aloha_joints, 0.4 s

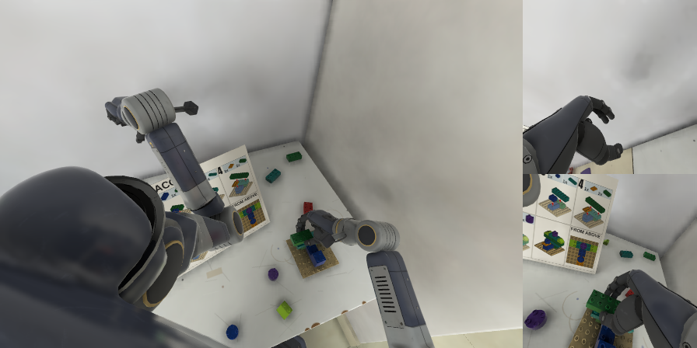R joints 10 20 -45 88 41 -69 -11, 403 81 79, -26 22 -94, 62 78 2, 26, tips 16 28 124, 23 68 125, 6 68 125, -10 42 56, -22 42 51. L joints 18 37 31 120 -42 -86 -15, 303 581 342, -13 46 -88, -39 -84 -38, 46, tips 15 -16 124, 24 -77 125, 7 -77 125, -10 -40 66, -21 -39 59. Torso joints 654. Base. Head 33 50. Camera 98 43 711, 54 35 -77, 54 -84 0
[0.313, 0.637, 0.535, 2.097, -0.725, -1.504, -0.260, 0.48, 0.015, -0.016, 0.124, 0.024, -0.077, 0.125, 0.007, -0.077, 0.125, -0.010, -0.040, 0.066, -0.021, -0.039, 0.059, 0.171, 0.344, -0.784, 1.534, 0.716, -1.203, -0.196, 0.27, 0.016, 0.028, 0.124, 0.023, 0.068, 0.125, 0.006, 0.068, 0.125, -0.010, 0.042, 0.056, -0.022, 0.042, 0.051, 0.654, 0.000, 0.000, 0.000, 0.571, 0.874]

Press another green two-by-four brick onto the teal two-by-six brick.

[0.312, 0.637, 0.535, 2.096, -0.726, -1.504, -0.259, 0.48, 0.015, -0.017, 0.125, 0.024, -0.077, 0.125, 0.007, -0.077, 0.125, -0.010, -0.040, 0.066, -0.021, -0.039, 0.059, 0.171, 0.338, -0.785, 1.524, 0.714, -1.190, -0.205, 0.12, 0.017, 0.052, 0.115, 0.022, 0.055, 0.121, 0.005, 0.055, 0.120, -0.010, 0.043, 0.056, -0.022, 0.042, 0.051, 0.654, 0.000, 0.000, 0.000, 0.571, 0.874]
